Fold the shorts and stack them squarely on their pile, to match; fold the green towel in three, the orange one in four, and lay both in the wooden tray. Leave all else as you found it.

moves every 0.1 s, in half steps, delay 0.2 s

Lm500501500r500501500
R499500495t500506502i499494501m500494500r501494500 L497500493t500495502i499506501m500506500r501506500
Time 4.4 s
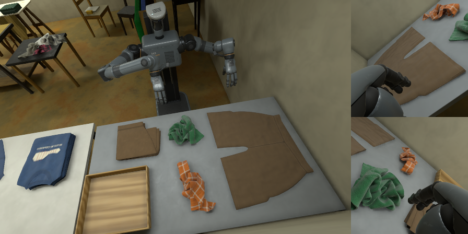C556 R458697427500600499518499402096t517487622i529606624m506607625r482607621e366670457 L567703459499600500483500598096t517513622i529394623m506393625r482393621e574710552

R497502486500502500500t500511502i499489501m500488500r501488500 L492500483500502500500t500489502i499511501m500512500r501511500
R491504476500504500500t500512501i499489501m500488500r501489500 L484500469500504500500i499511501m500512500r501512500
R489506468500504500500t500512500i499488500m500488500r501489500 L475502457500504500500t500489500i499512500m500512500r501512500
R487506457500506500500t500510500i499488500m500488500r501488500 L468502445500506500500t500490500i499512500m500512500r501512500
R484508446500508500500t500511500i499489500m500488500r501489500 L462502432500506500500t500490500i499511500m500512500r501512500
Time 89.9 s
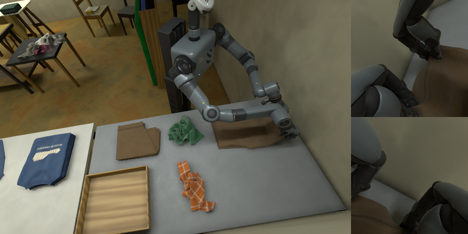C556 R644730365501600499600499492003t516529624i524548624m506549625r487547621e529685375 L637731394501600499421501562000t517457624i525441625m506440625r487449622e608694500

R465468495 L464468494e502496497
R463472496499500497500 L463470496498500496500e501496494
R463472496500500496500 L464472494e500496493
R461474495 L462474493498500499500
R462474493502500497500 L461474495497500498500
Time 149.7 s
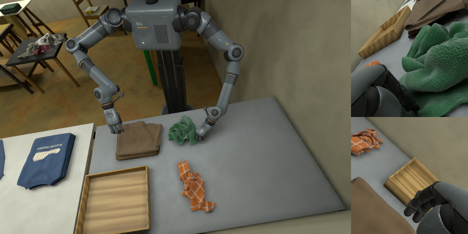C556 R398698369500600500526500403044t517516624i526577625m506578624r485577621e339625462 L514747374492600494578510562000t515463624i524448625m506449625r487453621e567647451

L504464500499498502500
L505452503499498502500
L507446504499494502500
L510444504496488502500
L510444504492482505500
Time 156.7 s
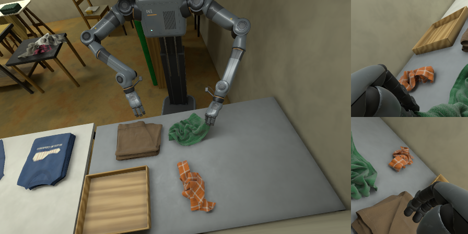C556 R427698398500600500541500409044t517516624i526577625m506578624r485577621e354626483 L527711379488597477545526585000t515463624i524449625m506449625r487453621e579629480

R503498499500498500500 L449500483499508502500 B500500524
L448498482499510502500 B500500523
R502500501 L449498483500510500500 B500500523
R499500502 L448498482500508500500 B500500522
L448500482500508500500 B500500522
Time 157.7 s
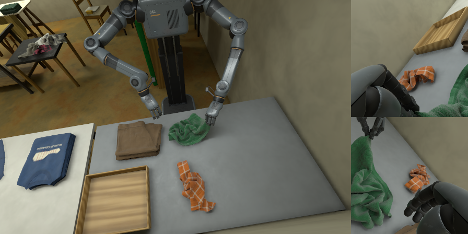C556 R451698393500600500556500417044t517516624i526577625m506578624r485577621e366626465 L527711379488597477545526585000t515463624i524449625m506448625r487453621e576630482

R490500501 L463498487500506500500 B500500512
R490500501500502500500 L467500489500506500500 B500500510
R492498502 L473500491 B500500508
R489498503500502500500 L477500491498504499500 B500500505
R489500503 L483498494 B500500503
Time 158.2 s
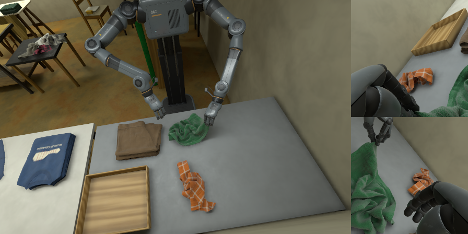C556 R456698393500600500558500419044t517516624i526577625m506578624r485577621e369626461 L524711378487597477547526585000t515463624i524449625m506449625r487453621e573630482

R489500503500502500500 L483500497500502500500
R490500501 L488500497500502500500
R493500500500502500500 L492500498500502500500
L497498498
R499500502 L498498499
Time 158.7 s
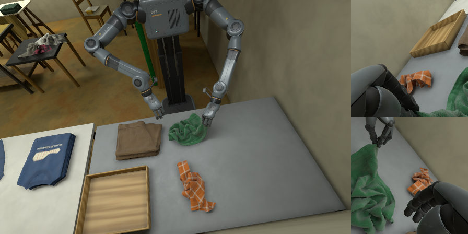C556 R455698393500600500558500418044t517516624i526577625m506578624r485577621e368625461 L522711377487596477548526584000t515463624i524449625m506449625r487453621e571631481

hold
hold
hold
R508502510500504500500r500497500
R517502522500508500500t500507499i500496500m500498500
R526504535500512500500t500502500i500498500
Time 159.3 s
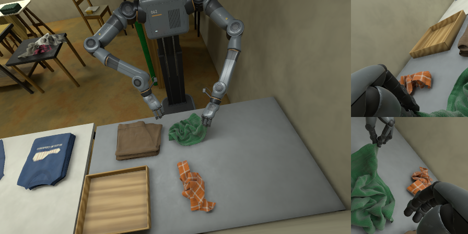C556 R454698393500600500557500418044t517516624i526577625m506578624r485577621e367625461 L521711377487596477548526584000t515463624i524449625m506449625r487453621e571630480

R535508542497514501500t500505500i500497500
R544514550497518501500t501513498i499493499m500495499
R551518555500522500500t500502500i500499500m500499500
R552520553500524500500t500495500i500502500m500499500
R553522551498524499500
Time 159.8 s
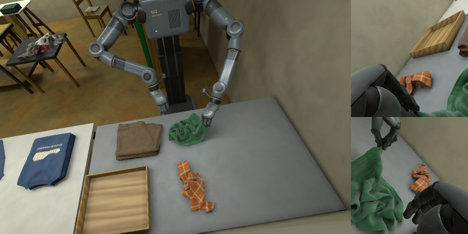C556 R462700403500600499547499412033t517524623i526572624m506575624r485574621e370633463 L521711377487596477548526584000t515463624i524449625m506449625r487453621e571630480

R552524546497524501500e546548498
R550526540497524501500
R549528535500522500500
R548532532500522500500
R548532529497524501500
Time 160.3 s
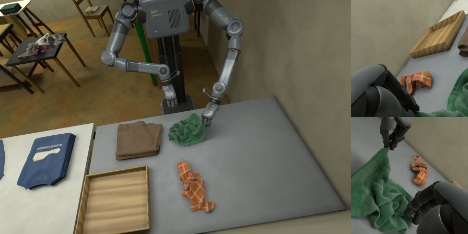C556 R477707416500600498523498403038t517519623i526574624m506574624r485574621e382647462 L521711377487596477548526584000t515463624i524449625m506449625r487453621e571630480

R546532524497524501500
R545534518498524499500e565532505
R543536517498524499500e565526505
R544534513497524501500
R544536508500524500500
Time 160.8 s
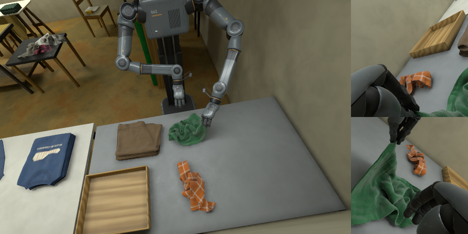C556 R490716423500600497500497400038t517519623i526574624m506574624r485574621e399658464 L521711377487596477548526584000t515463624i524449625m506449625r487453621e571630480

R543540503500524500500
R540544496500526500500
R540548489498526499500
R541550483498526499500
R535546481500522500500 L500500500
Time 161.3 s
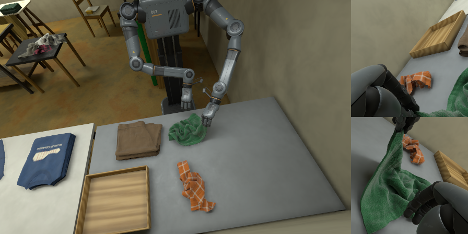C556 R500726424499600497479497402038t517519623i526574624m506574624r485574621e418664468 L521711377487596477548526584000t515463624i524449625m506449625r487453621e571630480

R527540483500518500500
R518530485498514499500e553486505
R512520488498510499500e539484498
R504510493e520492498
Re504500498
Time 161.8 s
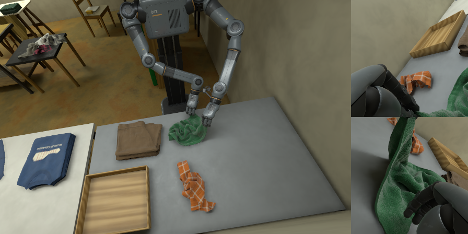C556 R509738420499600497460497408038t517519623i526574624m506574624r485574621e438663473 L521711377487596477548526584000t515463624i524449625m506449625r487453621e571630480

R500498500500500500500
R500498500
hold
hold
R501502498
R501502494e504494493
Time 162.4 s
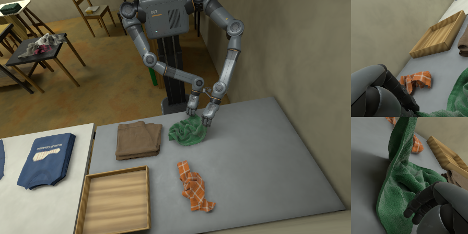C556 R510740419499600497458497409038t517519623i526574624m506574624r485574621e441662472 L521711377487596477548526584000t515463624i524449625m506449625r487453621e571630480

R501504491e506490490
R501506491e510488492
R502508492e512490496
R501510491e512492496
R500512496e509494496
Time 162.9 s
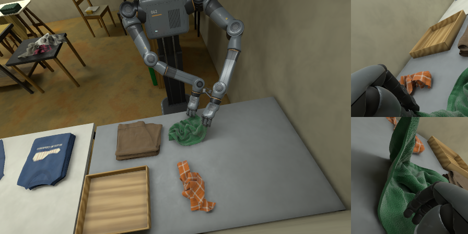C556 R511741417499600497458497409038t517519623i526574624m506574624r485574621e442660471 L521711377487596477548526584000t515463624i524449625m506449625r487453621e571630480

R501510498e508494498
R500508500e507494497
R500506500e505494496
hold
hold
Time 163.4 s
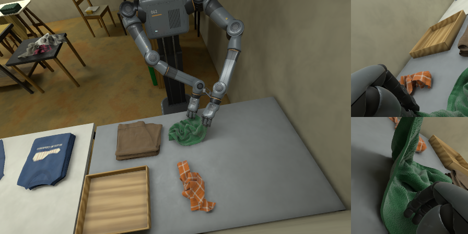C556 R511744416499600497458497409038t517519623i526574624m506574624r485574621e445658470 L521711377487596477548526584000t515463624i524449625m506449625r487453621e571630480

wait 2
R499504502
R500506500
R500504500
R500504500
R500504500
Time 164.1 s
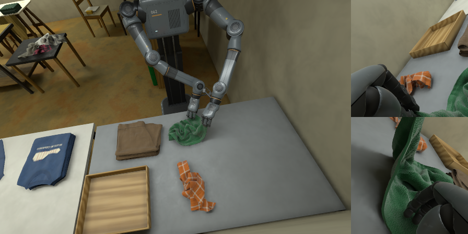C556 R511745416499600497458497409038t517519623i526574624m506574624r485574621e446658470 L521711377487596477548526584000t515463624i524449625m506449625r487453621e571630480

R500504500
R500504500
R499506502
R499506502
hold
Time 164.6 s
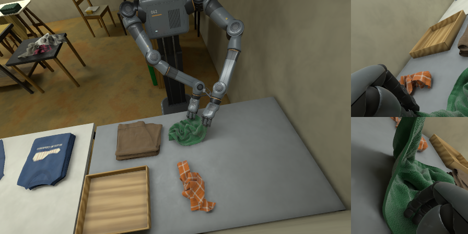C556 R511746416499600497458497409038t517519623i526574624m506574624r485574621e446658471 L521711377487596477548526584000t515463624i524449625m506449625r487453621e571630480

Rt500500501m500501501
hold
R498506499i500499501
R498506499
hold
hold
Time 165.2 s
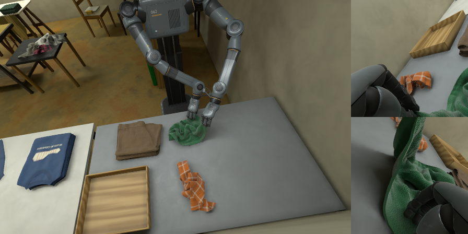C556 R511746416499600497458497409038t517520624i526574625m506574625r485574621e447658471 L521711377487596477548526584000t515463624i524449625m506448625r487453621e571630480

R498506499500500500500t500505500i499493500m500495500r500495500
R498506496499500502500
R496506495t500506500i499492500m500495500r500495500
R496506495t500506500i499492499m500495500r500495500
R496504495500500500500t500506500i499492499m500495500r500495500
R495504497497500501500t500506499i499492499m500495500r500495500
R494504494t500506500m500495500r500495500
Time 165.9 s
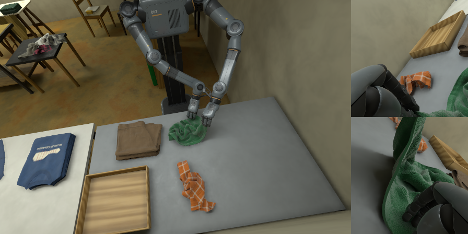C556 R511746415498600496458496409026t517524624i525566625m506568625r486568621e447658471 L521711377487596477548526584000t515463624i524449625m506449625r487453621e571630480

Rt500505500i500495500m500495500r500495500
R496504495499502502500t500505500i500495500m500495500r500494500
R494506494496502502500t500506500i500495500m500495500r501494500
R494504494496500502500t500507500i499494500m500495500r501494500
R496504495496500502500t500507500i500495500m500495500r501494500
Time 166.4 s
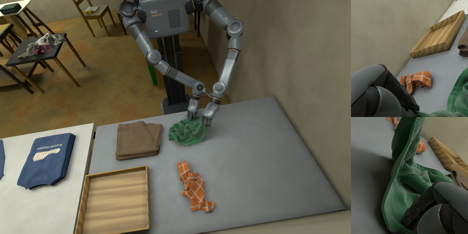C556 R510746414498600494458494409011t516531624i524556625m506560625r486560621e447658472 L521711377487596477548526584000t515463624i524449625m506449625r487453621e571630480

R496506495t500509499i499494499m500494500r501494500
R495506497t501505498m500493499r501494500
R495506497499500502500m500492498r500495499
Rt501516496i499493498m500496498
Rt503530490i499487495m500494496
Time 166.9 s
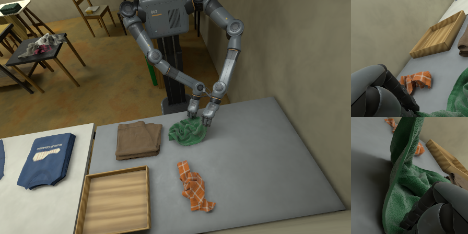C556 R510746413496600492458491410004t516533625i524552625m506555626r487550622e448658472 L521711377487596477548526584000t515463624i524449625m506448625r487453621e571630480

R496504500t505542482i498480490m500490494
Rt506543479i498477489m500488493
hold
hold
hold
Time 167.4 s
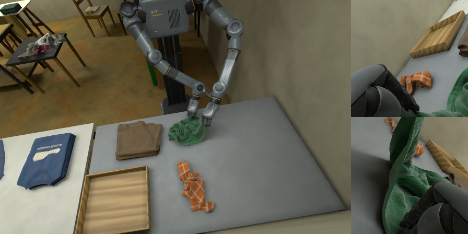C556 R509746413496600491458490410002t516535625i524552625m506555625r487548621e448658472 L521711377487596477548526584000t515463624i524449625m506448625r487453621e571630480

hold
R498496499500498500500 L508496502500498500500
R497488498498496499500e479496478 L517490503500496500500
R493478496497492501500e468488464 L527482505500494500500
R493468496499488502500e462486463 L536478510500492500500
R493458496499486502500e456488461 L543472514500488500500
R494450494497484501500e453486462 L548468518502488501500
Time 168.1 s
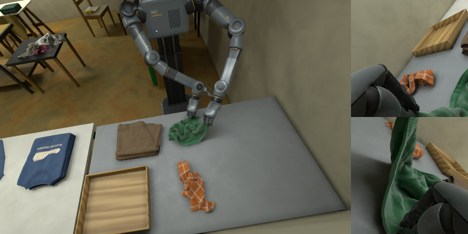C556 R509743412496599490461489408002t516535625i524552625m506555625r487548621e444657468 L525709378488596477546526585000t515463624i524449625m506448625r487453621e574628482

R494446491497484501500e454482465 L549466516502488501500
R493446493497484501500e459480468 L546464514500486500500
R495446492497484501500 L539464517500486500500
R497444493495484501500 L535464516498488499500
R498442492493486500500 L532464517497490501500
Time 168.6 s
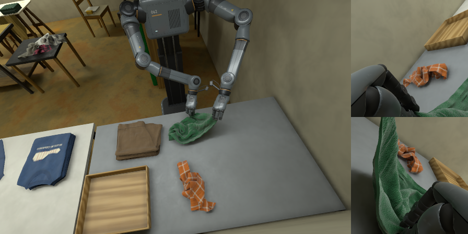C556 R507729410497599487475487404002t517535625i524552625m506555625r487548621e431652458 L537700382490597476535526590000t514463624i524449625m506448625r487453621e582619488

R498442492493486500500 L531466519496490502500
R498442492495486501500 L529466518495488501500
R497442489495486501500 L526466518496488500500
R497440489493486500500 L525466520497490501500
R497440489493486500500 L524464519497490501500
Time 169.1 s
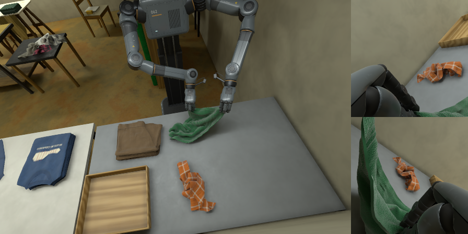C556 R506713408499598481489481403002t517535625i524552625m506555625r487548621e423647452 L546690386493596472525529592000t514463624i524449625m506448625r487453621e588612496

R499438490493488500500 L521464520496490500500
R499438490493488500500 L521464520495488501500
R499438490493486500500 L520464521496488502500
R499438490493486500500e477466484 L518464520497490501500
R500440493493486500500e479466485 L516462519496490500500
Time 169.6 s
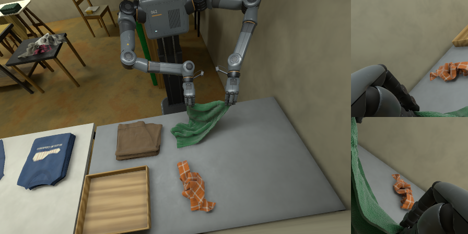C556 R506696405501597474501474403002t517536625i524552625m506555625r487548621e416640447 L553681391495594467515533593000t514463624i524449625m506448625r487453621e593606504

R500438493493486500500e478468486 L514460520496488500500
R499438495493488500500e478470489 L514460520496488500500
R499438497491488499500e477470491 L512458519495490501500
R499440497492488498500e481474493 L509456520495492501500
R499440497492492498500e484472492 L509456520493494500500
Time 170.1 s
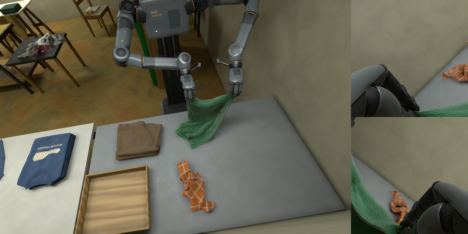C556 R506679403505594467513467407002t517536625i524552626m506555625r487548621e410632444 L557670396499593463505537593000t514463624i524449625m506448625r487453621e595599512

R501440498492492498500 L509456520491496499500
R503438499490492496500 L509456520491494499500
R502440501489492498500 L507452519491494499500
R503438499489492498500 L507452519493494500500
R501438498492492498500e489472495 L507450519493494500500
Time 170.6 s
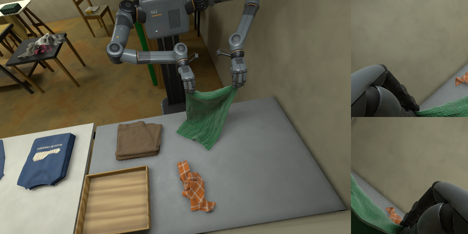C556 R506662402510591460521459411002t517536625i524553626m506555625r487548621e405624442 L560658401501590457499543590000t514462624i524449625m506448625r487453621e596594521

R503440499492492498500e489470495 L507448519491494499500
R503438499490494496500e493472496 L505448519491494499500
R503440502490492496500e495474497 L505448519491496499500
R504438500490492496500 L505446519491496499500
R504440500490492496500 L503446518493494500500
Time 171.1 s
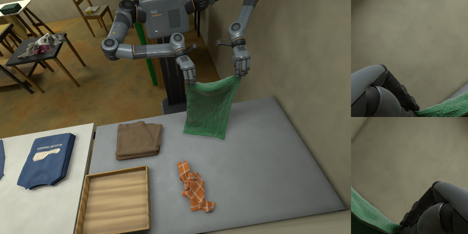C556 R507645402515587453526451417001t517536625i524553626m506555625r487548621e402617441 L562644406504586450494550586000t514462624i524449625m506448625r487453621e596588530

R503448502491494499500 L500452516494494499500
R503456502494494499500 L499460513494496499500
R503468499496496500500 L499470509
R503478499497498498500e501484498 L500480507497498501500
R502488501e498488499 L500490504
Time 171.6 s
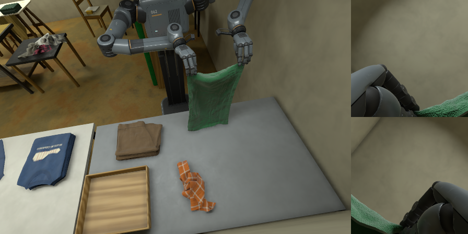C556 R509630402521583448530444423001t518536625i524553626m506555626r487548621e400612440 L563631411507583444491556582000t514462624i524449625m506448625r487453621e594584538

hold
hold
hold
hold
hold
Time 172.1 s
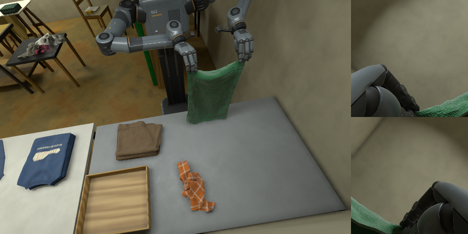C556 R509627402522582447530443424001t518536625i524553626m506555626r487548621e400610440 L563628411507582443490557581000t514462624i524449625m506448625r487453621e594583539

hold
hold
hold
hold
hold
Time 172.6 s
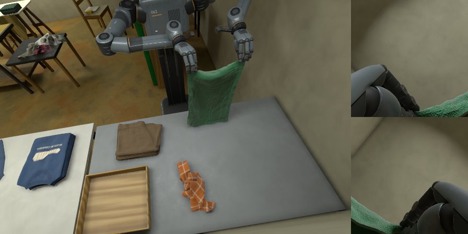C556 R509627402522582447530443424001t518536625i524553626m506555626r487548621e400610440 L563628411507582443490557581000t514462624i524449625m506448625r487453621e594583539

hold
hold
hold
hold
hold
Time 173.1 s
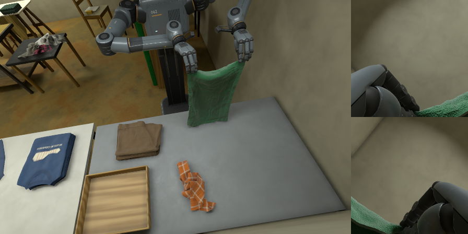C556 R509627402522582447530443424001t518536625i524553626m506555626r487548621e400610440 L563628411507582443490557581000t514462624i524449625m506448625r487453621e594583539

hold
hold
hold
hold
hold
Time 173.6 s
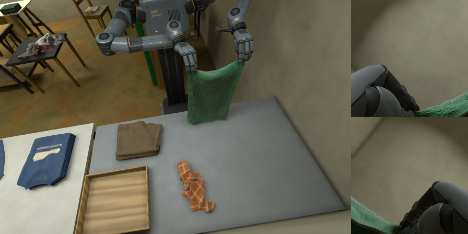C556 R509627402522582447530443424001t518536625i524553626m506555626r487548621e400610440 L563628411507582443490557581000t514462624i524449625m506448625r487453621e594583539

hold
hold
hold
hold
hold
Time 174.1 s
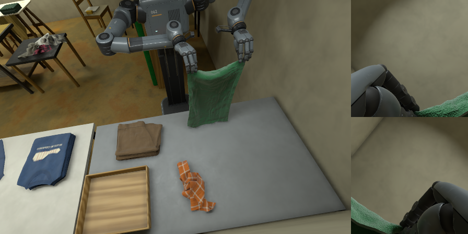C556 R509627402522582447530443424001t518536625i524553626m506555626r487548621e400610440 L563628411507582443490557581000t514462624i524449625m506448625r487453621e594583539

hold
hold
hold
hold
hold
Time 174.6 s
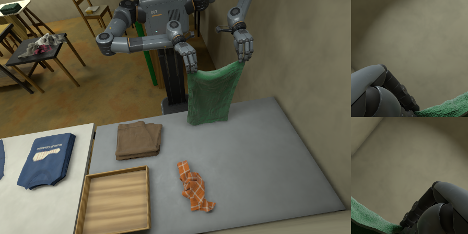C556 R509627402522582447530443424001t518536625i524553626m506555626r487548621e400610440 L563628411507582443490557581000t514462624i524449625m506448625r487453621e594583539

hold
hold
hold
hold
hold
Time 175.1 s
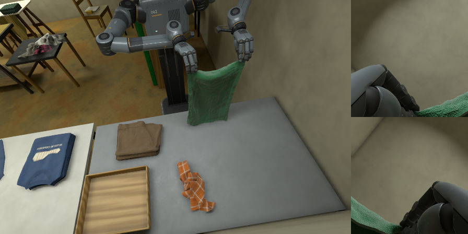C556 R509627402522582447530443424001t518536625i524553626m506555626r487548621e400610440 L563628411507582443490557581000t514462624i524449625m506448625r487453621e594583539

hold
hold
hold
hold
hold
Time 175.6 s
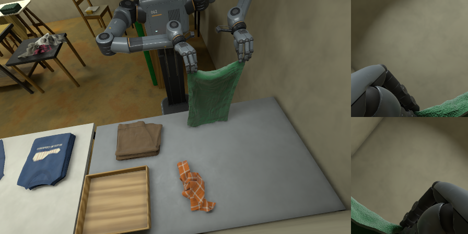C556 R509627402522582447530443424001t518536625i524553626m506555626r487548621e400610440 L563628411507582443490557581000t514462624i524449625m506448625r487453621e594583539

hold
hold
R500496500 L500496500
R500484500e500484500 L500484500e501486498
R500470500e500470500 L500470500e501470498
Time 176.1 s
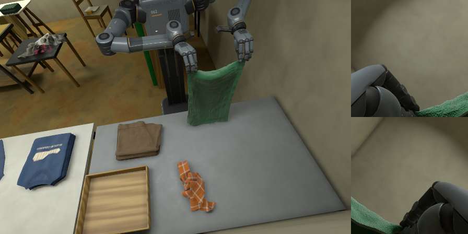C556 R509627402522582447530443424001t518536625i524553626m506555626r487548621e400610440 L563628411507582443490557581000t514462624i524449625m506448625r487453621e594583539

R499466502e500466500 L499466502e501466498
R499478502e500478500 L499478502e501476498
hold
hold
hold
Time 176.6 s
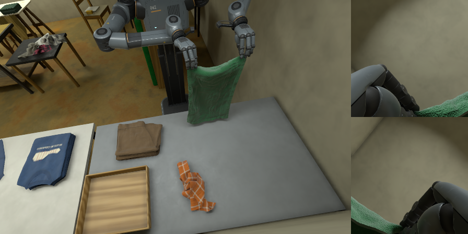C556 R509621402522582447530442424001t518536625i524553626m506555626r487548621e400604440 L563622411507582443490557581000t514462624i524449625m506448625r487453621e594577539

R500498500 L500498500
hold
hold
B500500503
B500500513
